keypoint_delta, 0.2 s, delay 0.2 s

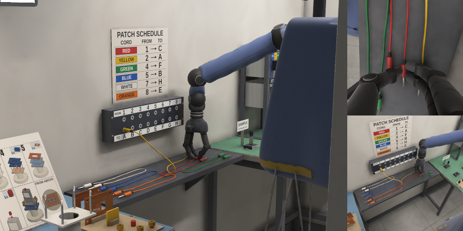R 107 639 2450, 0 100 -1, -83 1 55, 5, tips 0 -17 176, 15 10 178, -15 11 177. Base. Camera 1481, 0 18 98, 100 0 0

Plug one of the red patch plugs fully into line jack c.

R500499500495500503504500497t500531484i500477488m500478489 B500500500
